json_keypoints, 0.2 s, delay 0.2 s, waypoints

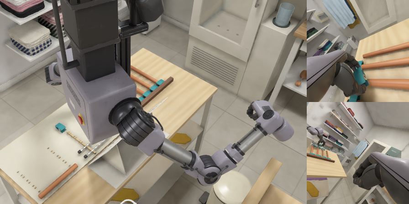R 601 -249 1142, 17 47 -87, 30 81 50, 0, tips 14 40 124, 21 50 125, 5 50 124, -12 41 60, -27 39 55. L 367 523 881, 4 5 -100, -64 -77 -6, 46, tips 15 -16 124, 23 -77 125, 5 -77 125, -12 -42 58, -28 -39 52. Base. Camera -326 -827 2231, 39 56 -73, 85 -53 5
{"right": {"points": [580.0, -305.2, 1246.1, 597.9, -257.3, 1137.1, 603.9, -241.1, 1147.0], "thumb": [14.2, 40.1, 124.0], "index": [20.7, 50.2, 125.4], "middle": [5.0, 49.6, 124.4], "ring": [-11.6, 41.5, 60.0], "little": [-27.3, 38.6, 55.1]}, "left": {"points": [362.7, 517.1, 1000.5, 345.8, 497.3, 878.8, 388.2, 547.9, 882.6], "thumb": [14.7, -16.1, 124.0], "index": [23.2, -77.3, 125.5], "middle": [5.0, -77.3, 125.2], "ring": [-11.6, -41.9, 57.7], "little": [-27.5, -39.3, 52.2]}, "base": [0.0, 0.0, 0.000]}

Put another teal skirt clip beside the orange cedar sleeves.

{"right": {"points": [581.6, -304.7, 1246.2, 599.6, -256.8, 1137.1, 605.6, -240.5, 1147.2], "thumb": [15.8, 43.8, 122.9], "index": [20.7, 48.7, 124.4], "middle": [5.0, 49.9, 124.7], "ring": [-11.4, 40.9, 58.6], "little": [-27.1, 38.7, 54.2]}, "left": {"points": [373.1, 534.2, 1000.5, 361.2, 519.6, 879.2, 393.8, 559.6, 882.2], "thumb": [15.6, -22.4, 123.6], "index": [23.3, -74.0, 125.5], "middle": [5.0, -74.0, 124.5], "ring": [-11.4, -40.2, 59.0], "little": [-27.1, -38.6, 52.7]}}
